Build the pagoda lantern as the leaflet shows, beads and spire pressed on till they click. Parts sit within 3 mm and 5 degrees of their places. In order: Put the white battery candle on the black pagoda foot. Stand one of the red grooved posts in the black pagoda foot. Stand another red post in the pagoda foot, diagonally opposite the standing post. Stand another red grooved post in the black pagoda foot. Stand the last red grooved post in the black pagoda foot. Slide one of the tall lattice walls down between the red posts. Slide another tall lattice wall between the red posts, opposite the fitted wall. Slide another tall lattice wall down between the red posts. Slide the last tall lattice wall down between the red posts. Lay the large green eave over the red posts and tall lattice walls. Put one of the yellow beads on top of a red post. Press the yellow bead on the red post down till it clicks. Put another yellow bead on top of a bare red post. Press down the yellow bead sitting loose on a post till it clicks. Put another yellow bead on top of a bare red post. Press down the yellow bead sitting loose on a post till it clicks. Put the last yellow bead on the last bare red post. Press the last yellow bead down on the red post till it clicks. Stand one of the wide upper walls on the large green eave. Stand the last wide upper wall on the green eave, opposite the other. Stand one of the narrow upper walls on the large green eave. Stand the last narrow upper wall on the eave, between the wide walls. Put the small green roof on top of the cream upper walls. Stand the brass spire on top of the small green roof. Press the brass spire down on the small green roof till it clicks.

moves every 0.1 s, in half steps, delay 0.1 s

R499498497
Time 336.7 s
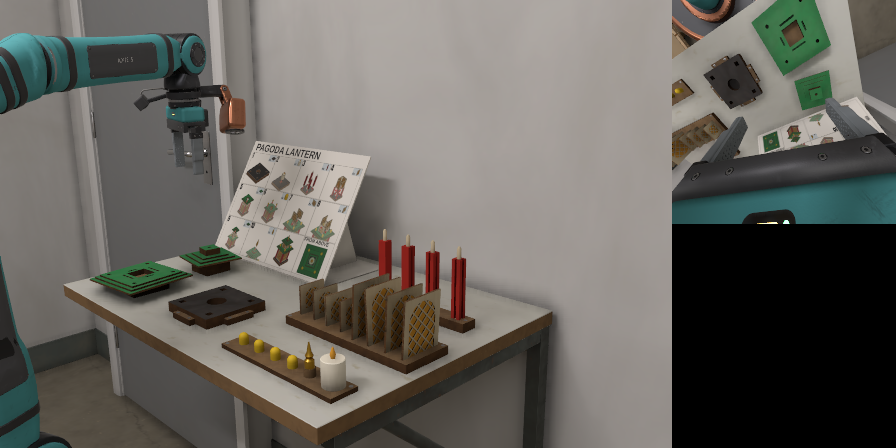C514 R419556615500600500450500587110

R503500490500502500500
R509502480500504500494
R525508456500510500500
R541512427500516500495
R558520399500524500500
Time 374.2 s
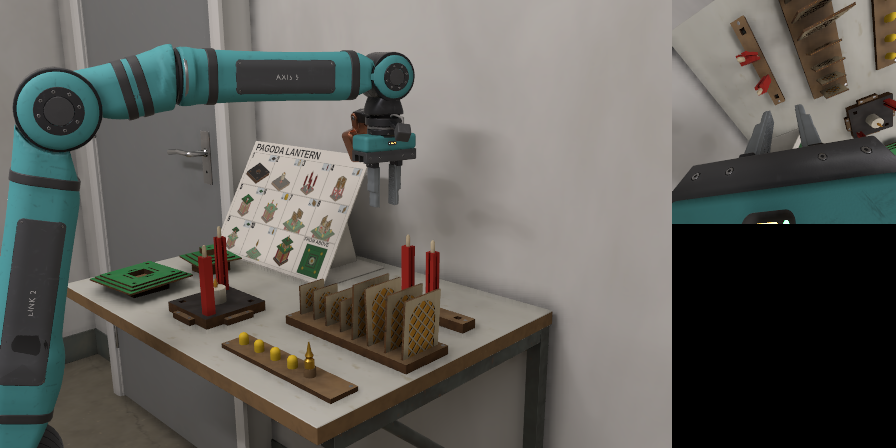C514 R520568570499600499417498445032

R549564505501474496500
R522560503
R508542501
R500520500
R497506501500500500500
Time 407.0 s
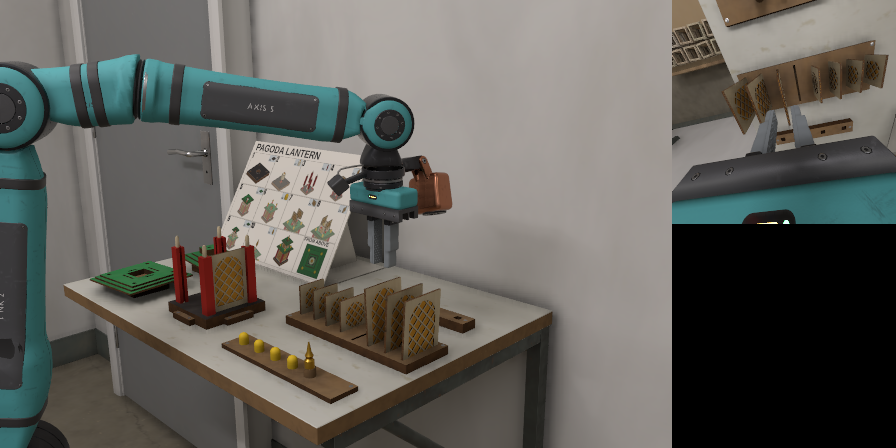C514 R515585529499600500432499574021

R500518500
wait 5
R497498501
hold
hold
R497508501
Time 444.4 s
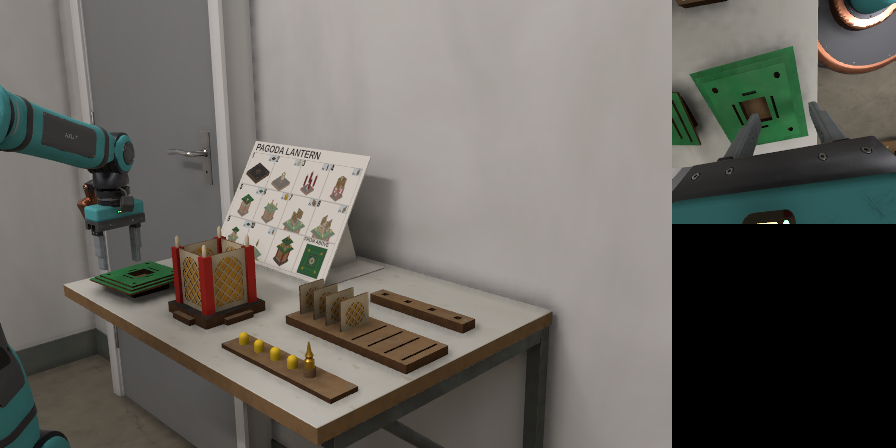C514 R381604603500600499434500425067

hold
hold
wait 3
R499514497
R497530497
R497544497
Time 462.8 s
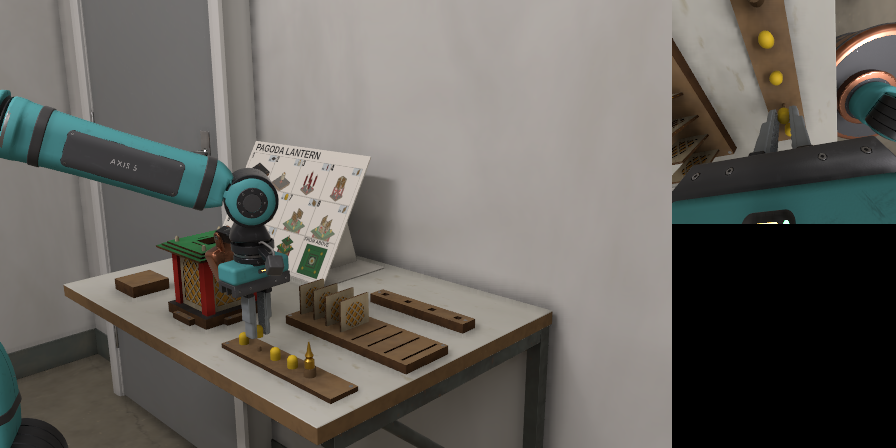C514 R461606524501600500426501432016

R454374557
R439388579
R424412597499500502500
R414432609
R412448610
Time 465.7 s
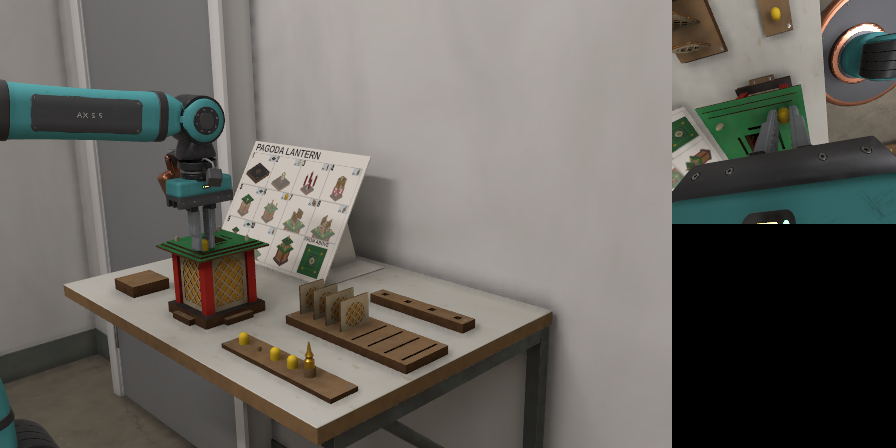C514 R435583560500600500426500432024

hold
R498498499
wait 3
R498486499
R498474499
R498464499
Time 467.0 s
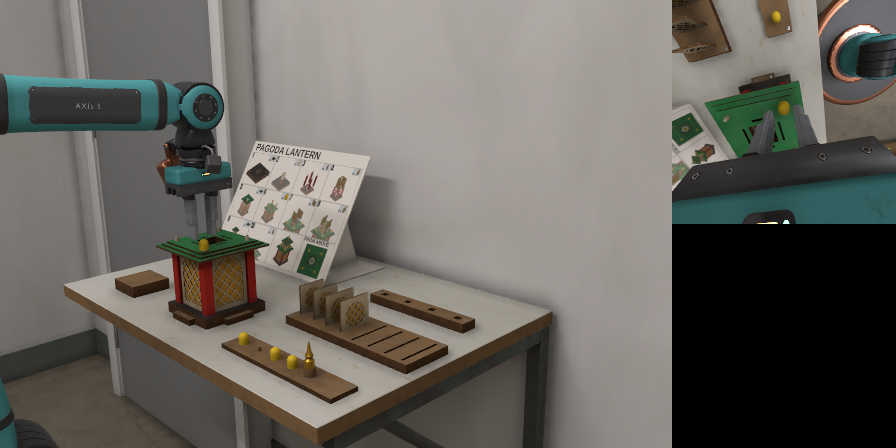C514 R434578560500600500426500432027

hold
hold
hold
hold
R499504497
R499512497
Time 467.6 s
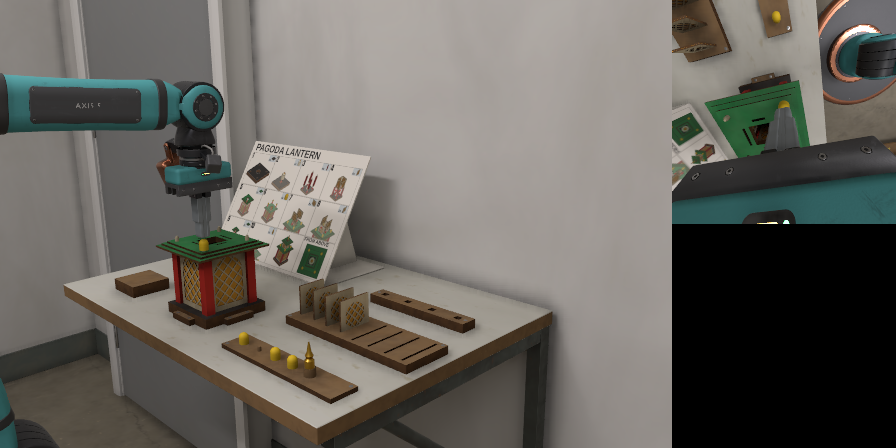C514 R434578560500600500426500432000

R500522500
R500524500
R500528500
R500530500
hold
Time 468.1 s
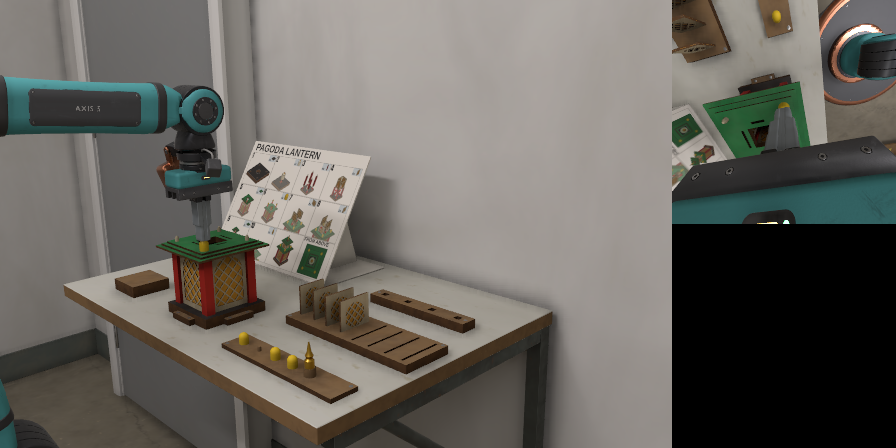C514 R435579560500600500426500432000

R499530502
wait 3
R500518500
R500502500
R501480498
R502460494500500500510
R513460481500500500506
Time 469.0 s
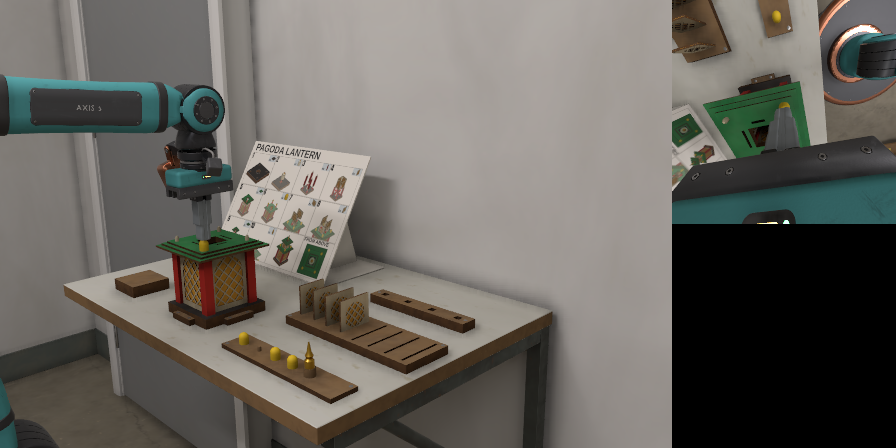C514 R435578560500600500426500432000

R525482462500500500506
R548514436
R568536415500500500507
R582550396
R587556387501500498506
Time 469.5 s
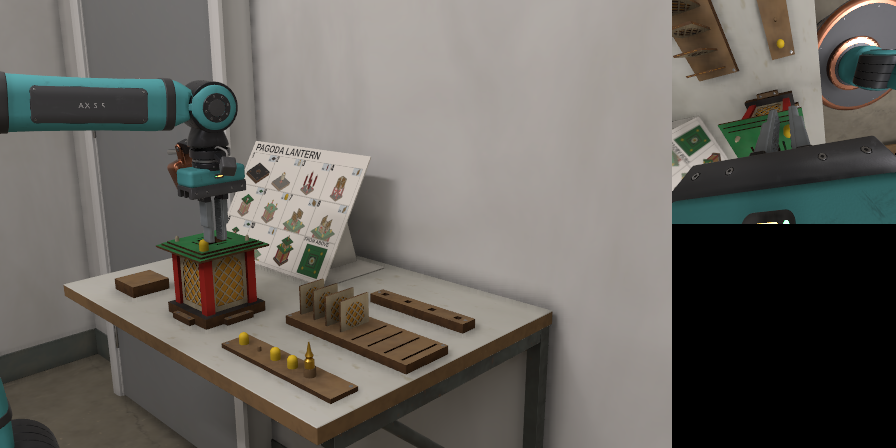C514 R445579546499600500426500432015

R590558384
R591558382499500497506
R587566387
R580574396
R559586421
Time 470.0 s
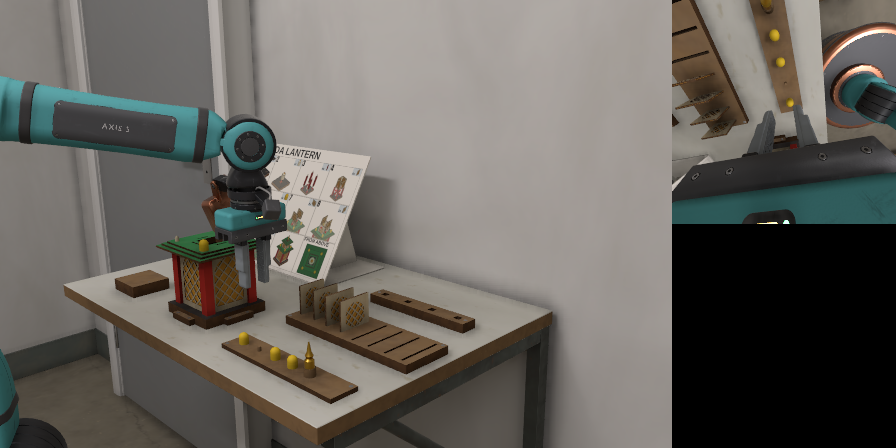C514 R464593523500600501426500432027

R539590445
R518574472
R506550487
hold
R500508500
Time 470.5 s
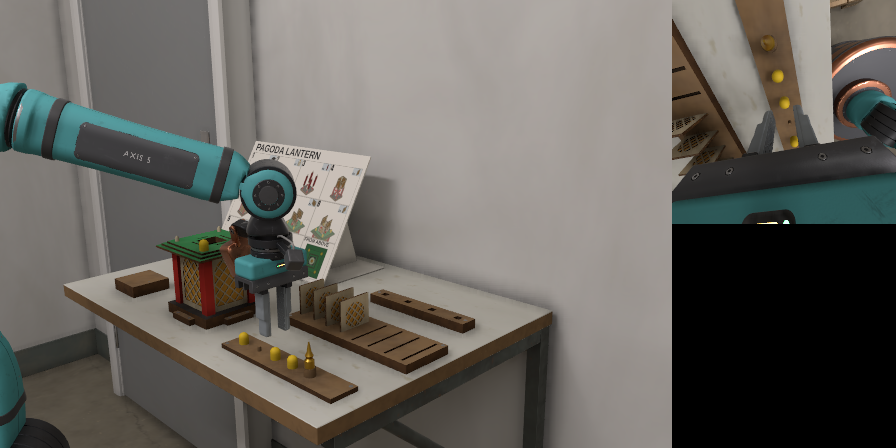C514 R470607516500600500426500432027

hold
hold
hold
R496506499
R496518499
R496536499
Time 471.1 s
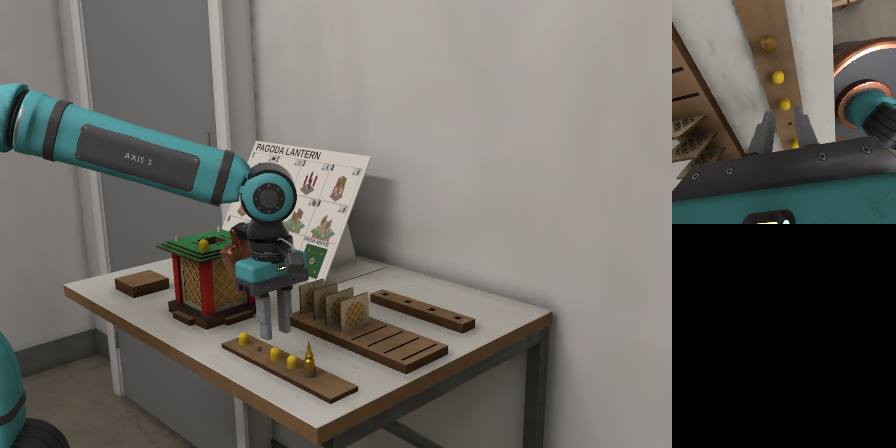C514 R470608516500600500426500432027

R498548499
R498544499
R498534499
hold
hold
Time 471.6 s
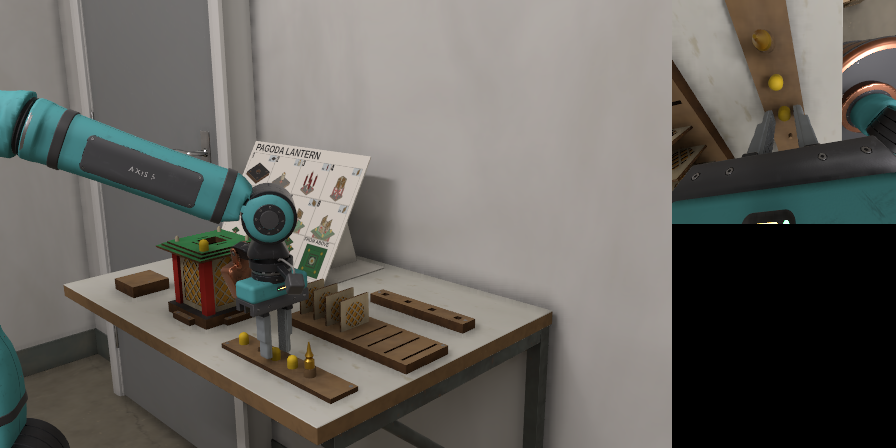C514 R469616516500600500426500432027

hold
R497498501500500500473
hold
hold
hold
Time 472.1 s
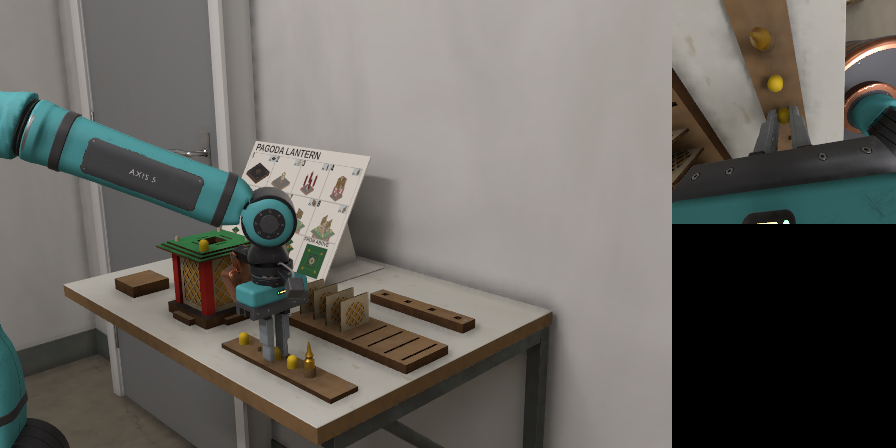C514 R469617516500600500426500432016

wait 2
R500486500
R500468500
R497436501
R494406504
R482380517
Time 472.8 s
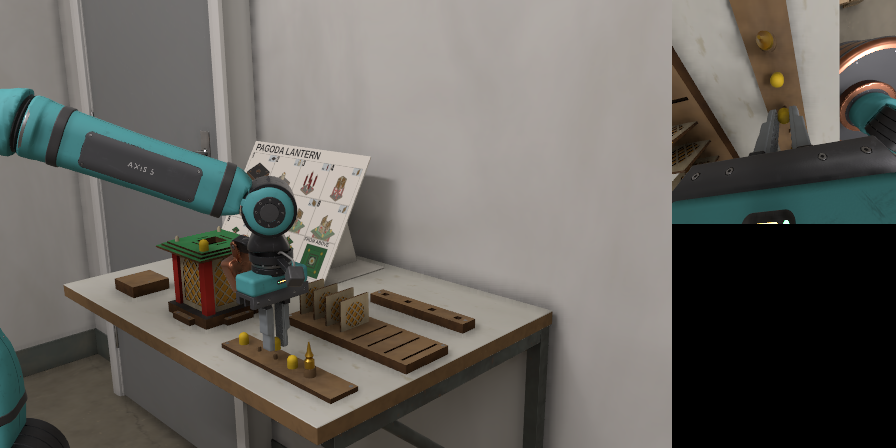C514 R469609516500600500426500432016

R470368534
R450374557
R432390579
R417414595
R408434607
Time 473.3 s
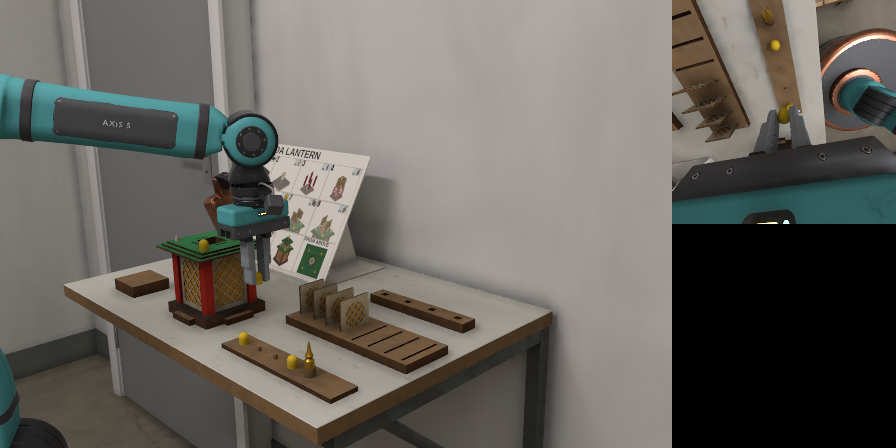C514 R461586526501600499426500432016

R404448614
R401454617
R399456616
R399456616
R399458616
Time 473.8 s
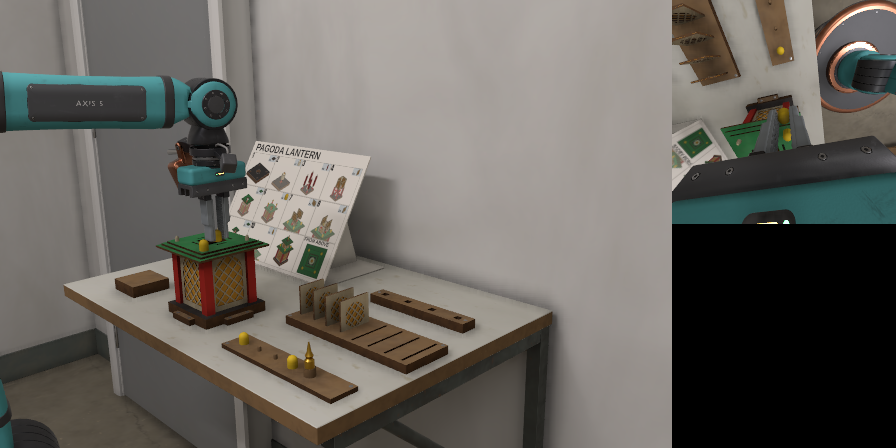C514 R441575551501600499426500432016

R402460615
R408472607
R419490594
R440522569
R460550546
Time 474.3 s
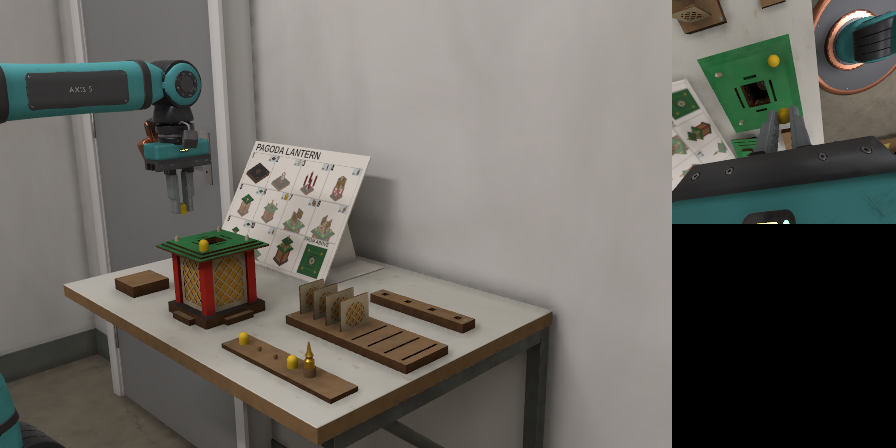C514 R421569574501600499426500432016

R477554524
R491542510
R495522503
hold
hold
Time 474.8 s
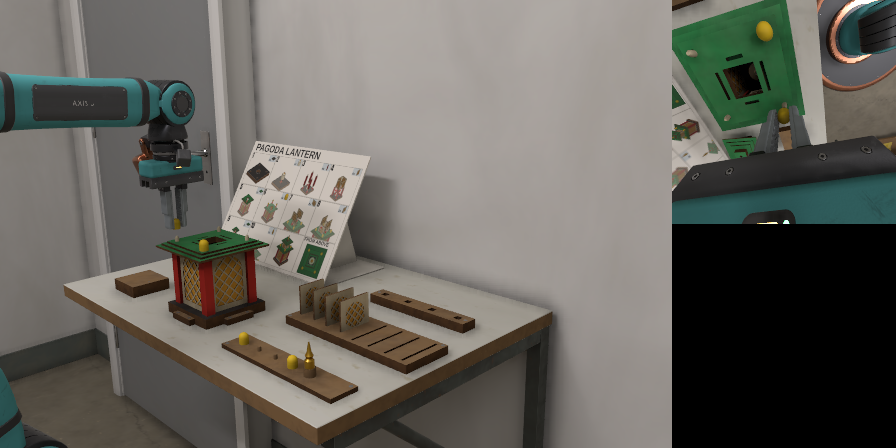C514 R418578578500600500426500432016

hold
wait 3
R499506497
R499514496
R499522496
R497524495
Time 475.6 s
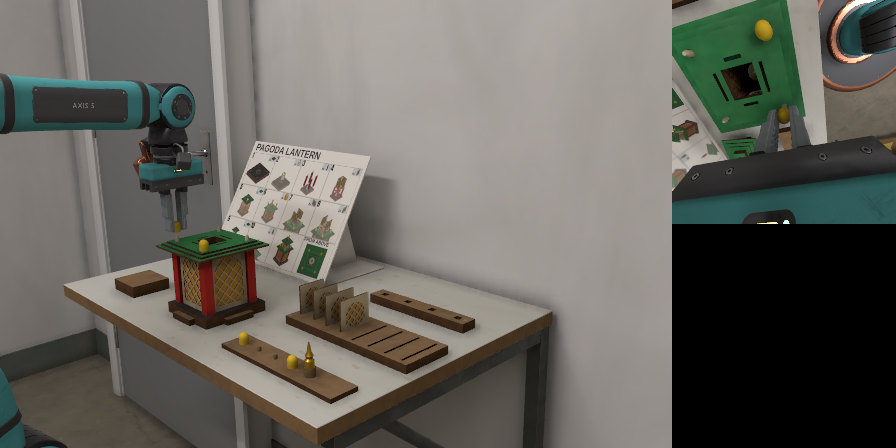C514 R418579577500600500426500432016

R497522497
R498518499
hold
hold
hold
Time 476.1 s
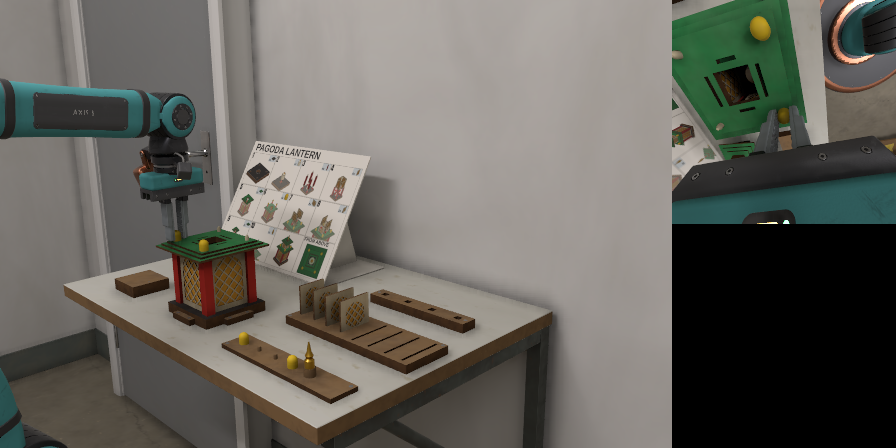C514 R418583577500600500426500432016

R498502499500500500511
hold
hold
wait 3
R499486497
R499474497
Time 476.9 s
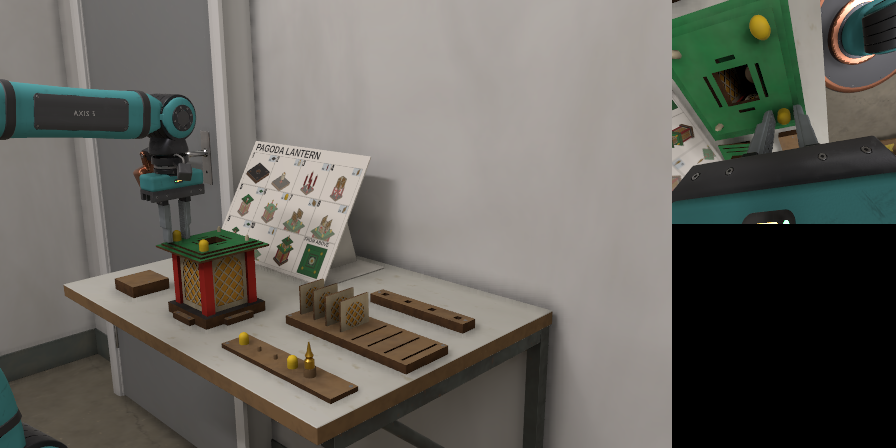C514 R418584577500600500426500432027

R498464499
R498464499
R498474499
hold
hold
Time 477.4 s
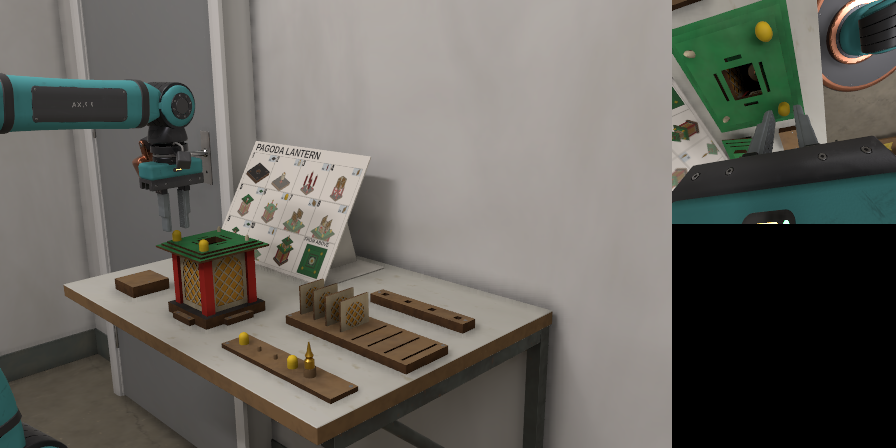C514 R418578577500600500426500432027

R498498499500500500473
hold
hold
hold
hold
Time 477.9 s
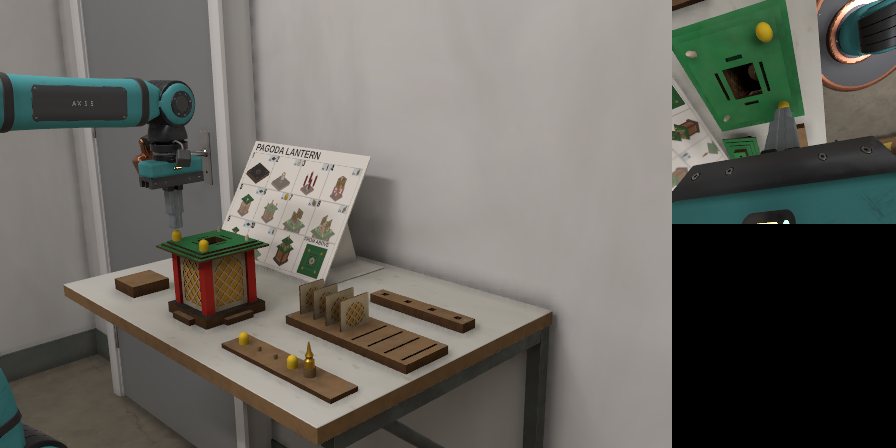C514 R418577577500600500426500432000

R498506499
R498514499
R498522499
R500524500
R500526500
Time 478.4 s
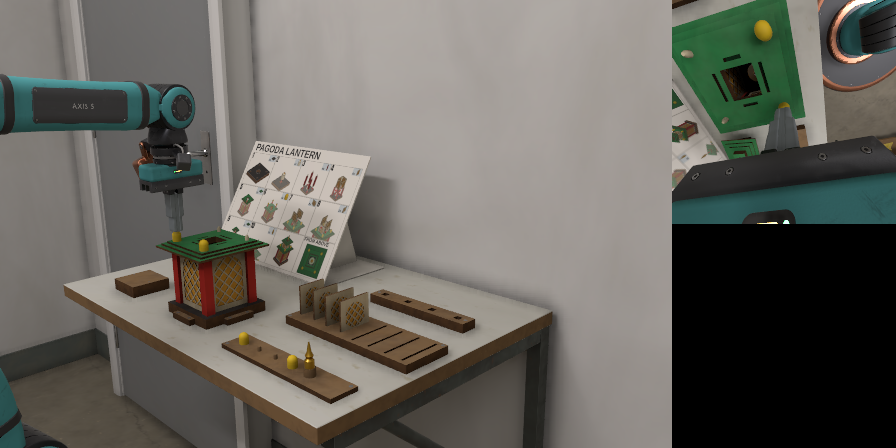C514 R418579577500600500426500432000

R500530500
hold
R500530500
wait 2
R500518500
R498502499
R499472497
R501444496
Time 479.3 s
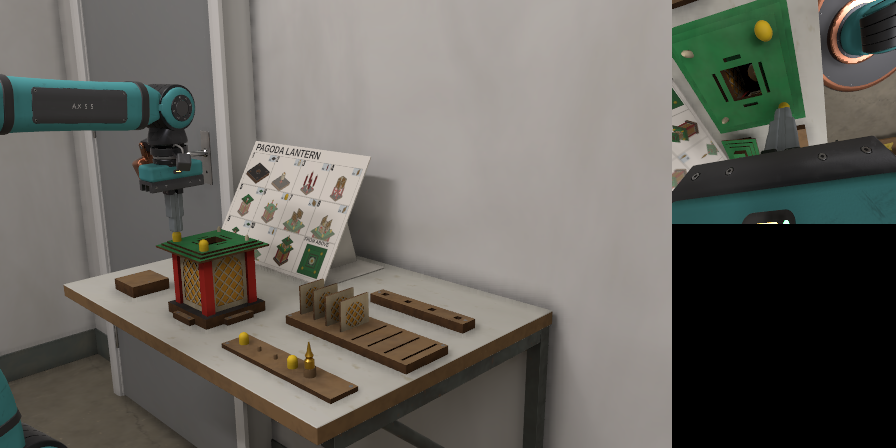C514 R418579577500600500426500432000

R509422484
R523426469500500500510
R543458445500500500507
R563494424
R580524404500500500505
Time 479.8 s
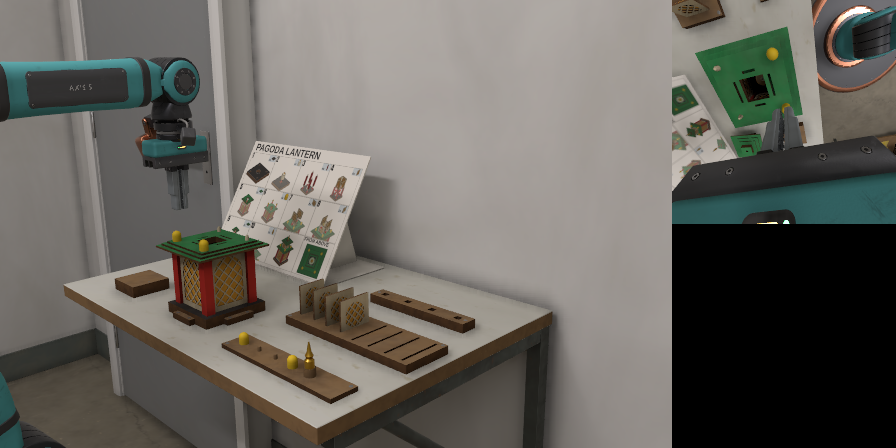C514 R423567571500600500426500432004

R587540394498500499508
R592548387
R594550385499500497504
R594552385
R594552385499500497504
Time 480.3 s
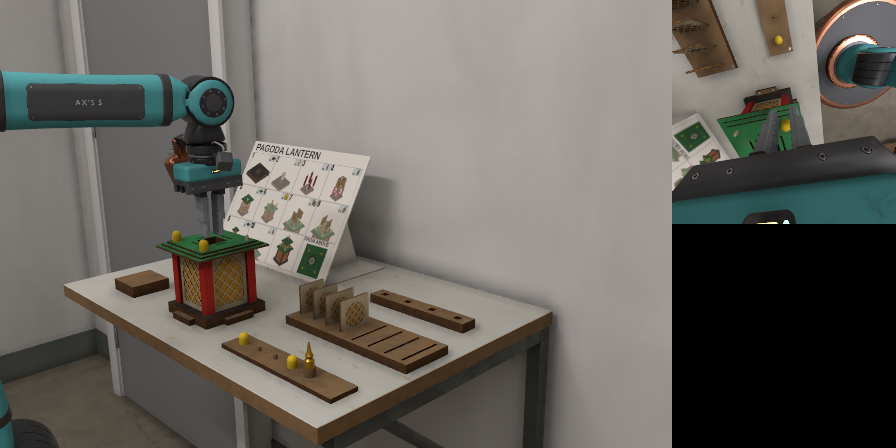C514 R442576549499600501427500432016

R595552384
R595550384498500499504
R597550384
R594552385499500497503
R590560392
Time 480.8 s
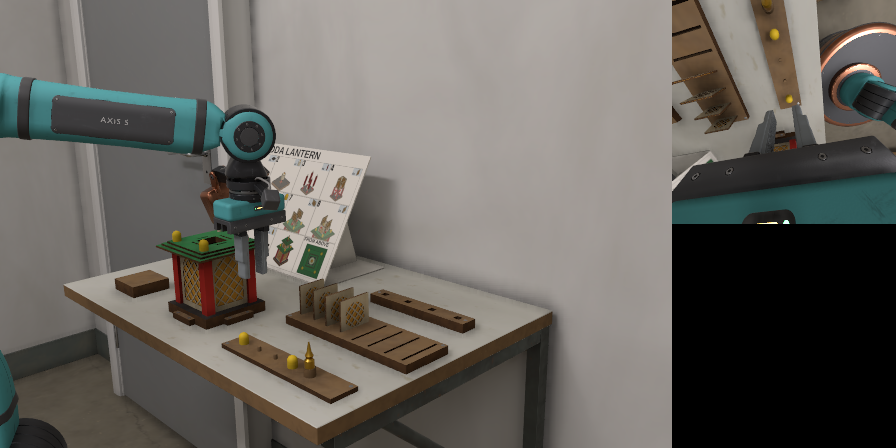C514 R465588523499600501427500432027

R580568402497500497500
R560580425
R539586450
R517570474
R505548491
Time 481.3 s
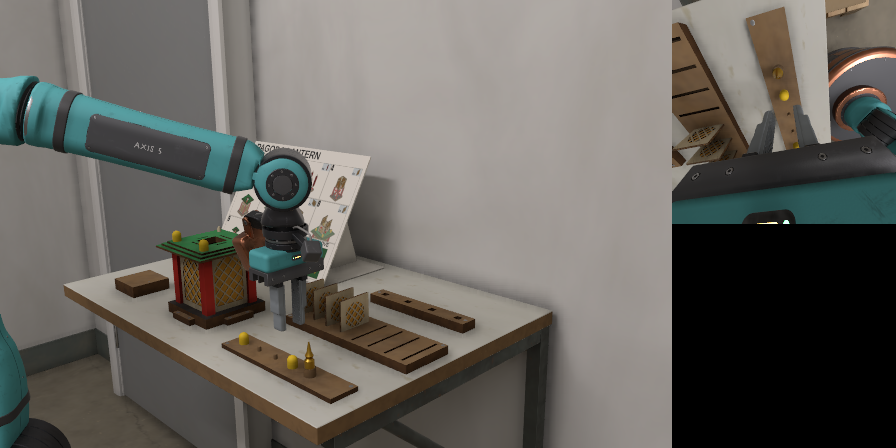C514 R477605508500600500427500432027

R499522497
hold
hold
hold
R498508499
R498518499
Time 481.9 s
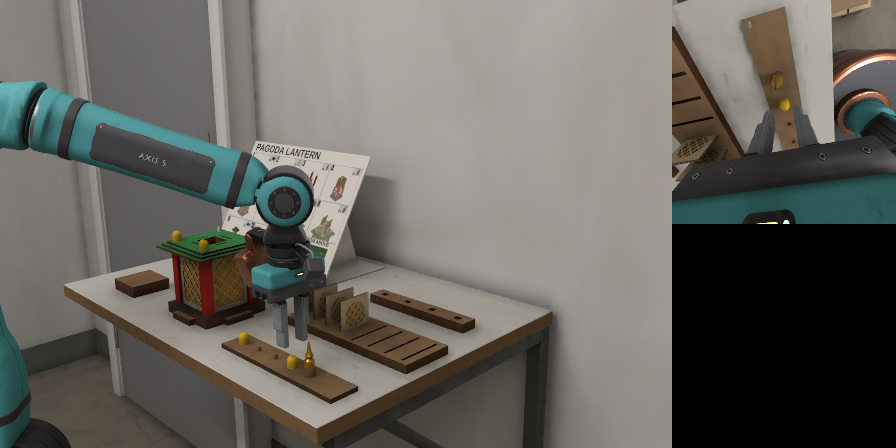C514 R477608508500600500427500432027

R498536499
R498546499
R498546499
R498534499
R496518499
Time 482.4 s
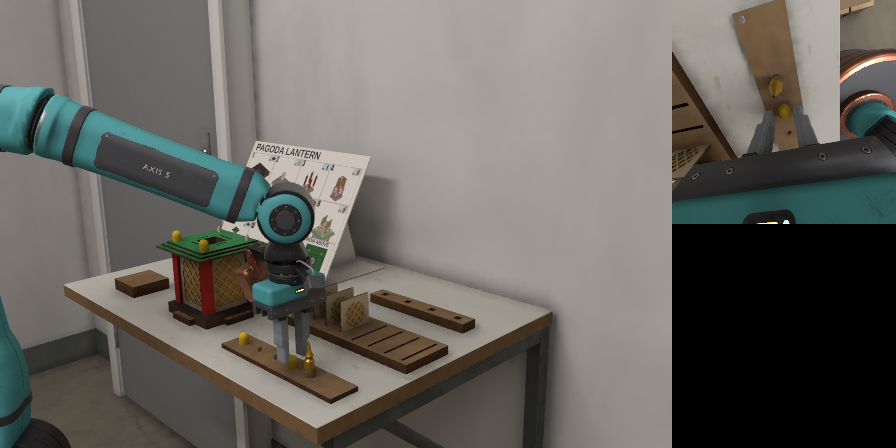C514 R477616507500600500427500432027

hold
hold
hold
R500498500500500500473
hold
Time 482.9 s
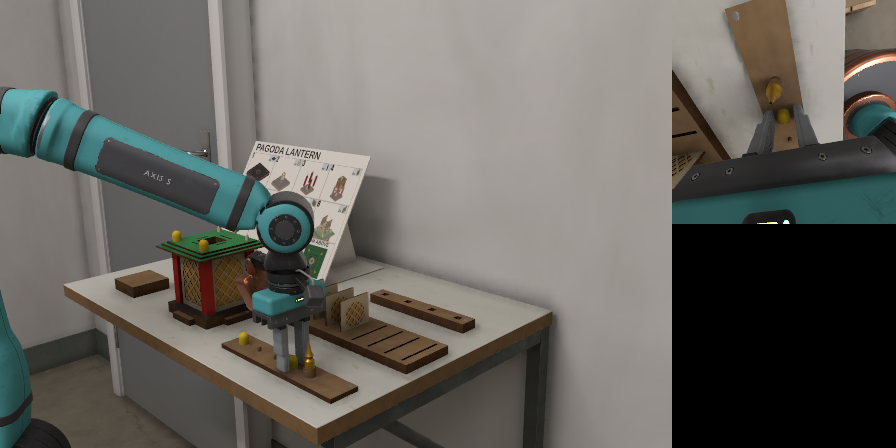C514 R477618507500600500427500432019

hold
hold
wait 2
R498484499
R497468501
R496440505
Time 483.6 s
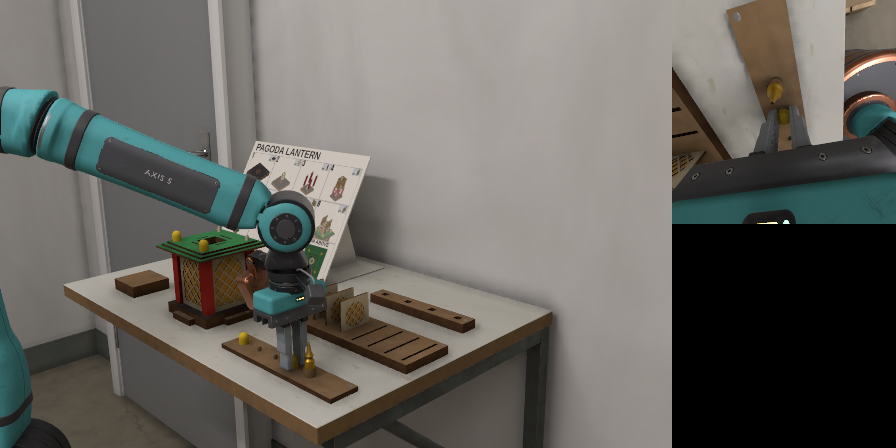C514 R477617507500600500427500432016

R491420514
R483408539
R474408567
R464420598
R456432616
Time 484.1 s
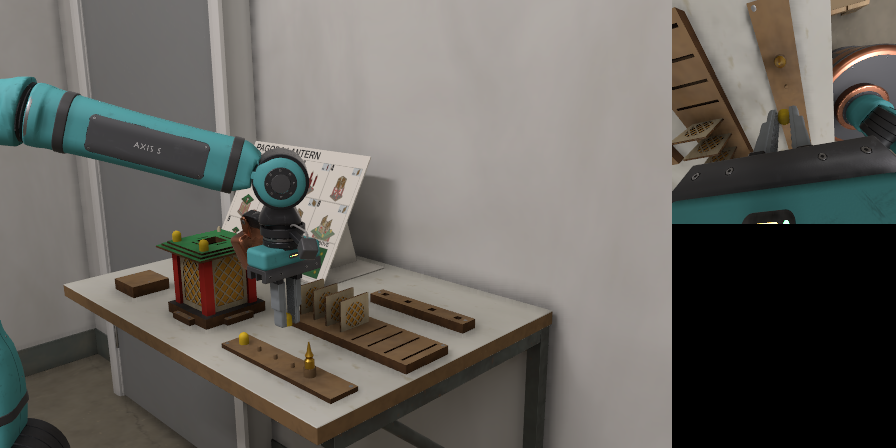C514 R474600515500600499427500432016

R452442627
R449446631
R448446633
R448448633
R450448633
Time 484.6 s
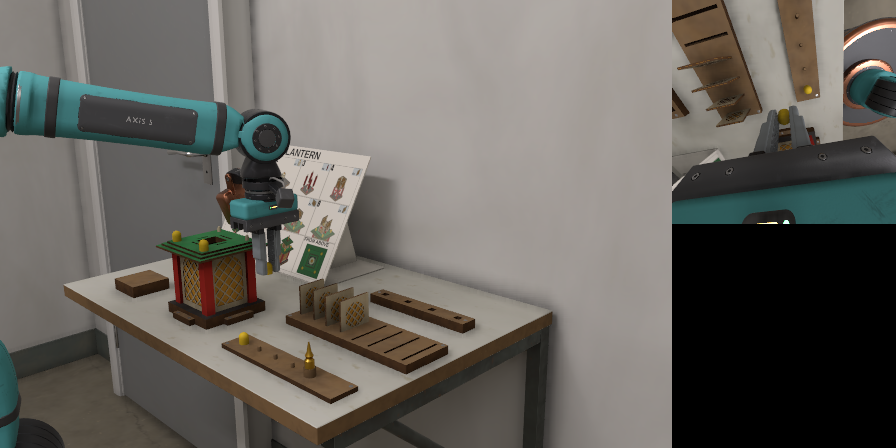C514 R464588542501600499426500432016

R451448631
R453450626
R456454616
R463470593
R473486569
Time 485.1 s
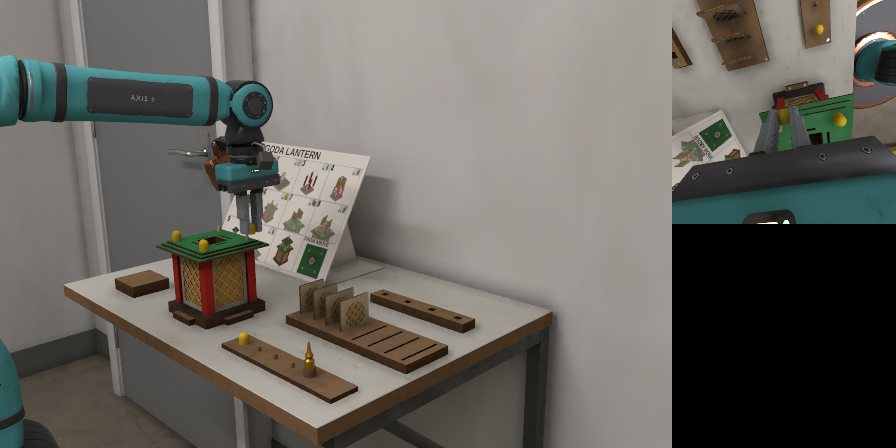C514 R455577568501600499427500432016

R485502539
R492512518
hold
hold
hold
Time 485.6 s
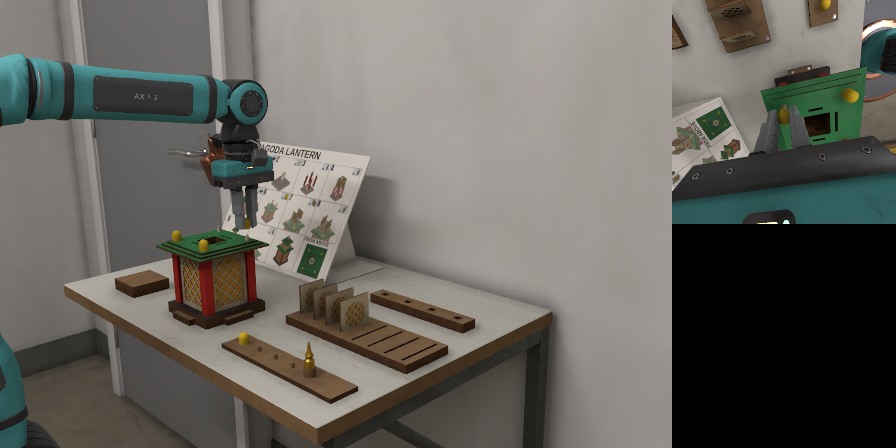C514 R452578575500600500427500432016

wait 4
R500506500
R500514500
R500522500
R499524497
R499522497
R499518497
